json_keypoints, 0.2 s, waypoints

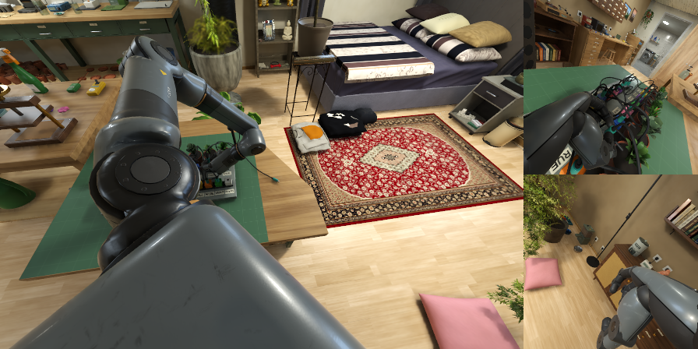R 391 -338 297, -1 0 -100, -20 -98 0, 28, tips 17 16 108, 27 77 109, 6 44 75, -13 40 67. L 289 523 82, -11 85 -51, 95 24 19, 0, tips 15 -37 107, 25 -57 110, 6 -45 63, -14 -43 57. Base. Head 43 54. Camera 103 49 626, 42 40 -81, 68 -73 0
{"right": {"points": [391.9, -338.4, 417.3, 395.5, -315.0, 297.3, 386.0, -361.6, 297.3], "thumb": [17.4, 16.3, 107.9], "index": [26.7, 76.8, 108.7], "middle": [5.6, 44.0, 74.8], "ring": [-13.1, 40.1, 66.7]}, "left": {"points": [302.6, 420.8, 143.5, 298.5, 525.3, 83.9, 279.5, 520.4, 80.0], "thumb": [14.8, -36.7, 106.9], "index": [24.8, -57.3, 109.8], "middle": [5.6, -44.7, 62.8], "ring": [-13.6, -43.1, 56.6]}, "base": [0.0, 0.0, 0.000], "head": [0.752, 0.951]}

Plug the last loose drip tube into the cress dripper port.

{"right": {"points": [392.3, -338.3, 417.2, 395.9, -314.7, 297.2, 386.3, -361.6, 297.3], "thumb": [17.5, 16.3, 108.2], "index": [26.4, 76.8, 108.4], "middle": [5.6, 43.9, 74.6], "ring": [-13.4, 39.6, 66.8]}, "left": {"points": [303.2, 419.7, 137.9, 299.4, 524.6, 78.8, 280.2, 519.8, 74.9], "thumb": [19.8, -52.0, 98.9], "index": [23.9, -40.7, 98.7], "middle": [5.6, -44.7, 62.7], "ring": [-13.4, -42.6, 56.2]}}
